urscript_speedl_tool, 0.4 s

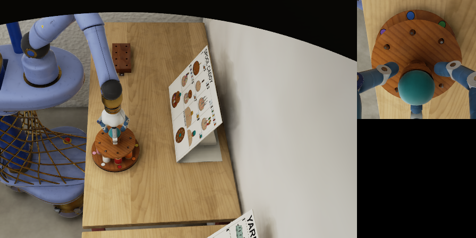R -148 1384 1028, 0 100 0, 93 -1 -37, 56, tips 0 -36 146, 31 18 146, -33 19 147. Base. Camera 1512, 6 78 63, 100 -7 0

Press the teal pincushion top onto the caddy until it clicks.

speedl(in_tool([0.000, -0.002, -0.093, 0.00, 0.00, 0.00]), a=5)
rq_move(153)
set_thumb([0.000, 0.000, 0.000])
set_index([0.000, 0.000, 0.000])
set_middle([0.000, 0.000, 0.000])
set_base([0.000, 0.000, 0.000])
